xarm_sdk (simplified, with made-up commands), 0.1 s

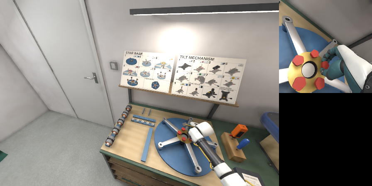R 429 -512 113, 0 1 -100, 85 -53 0, 19, tips 15 30 124, 24 63 125, 6 66 124, -10 43 56, -22 42 51. Base. Head -13 35. Camera 77 -25 817, 80 -18 -58, -22 -98 0
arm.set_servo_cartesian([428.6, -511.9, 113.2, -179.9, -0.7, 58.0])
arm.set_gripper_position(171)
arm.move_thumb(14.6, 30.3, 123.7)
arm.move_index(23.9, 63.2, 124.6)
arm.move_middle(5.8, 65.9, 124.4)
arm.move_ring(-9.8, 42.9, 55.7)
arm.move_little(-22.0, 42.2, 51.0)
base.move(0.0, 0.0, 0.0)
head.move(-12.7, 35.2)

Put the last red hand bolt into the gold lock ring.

arm.set_servo_cartesian([427.6, -512.6, 111.7, -179.7, -0.1, 32.5])
arm.set_gripper_position(38)
arm.move_thumb(16.6, 51.3, 116.7)
arm.move_index(21.9, 53.2, 121.6)
arm.move_middle(5.7, 53.9, 120.4)
arm.move_ring(-9.9, 42.2, 55.9)
arm.move_little(-21.4, 41.7, 51.0)
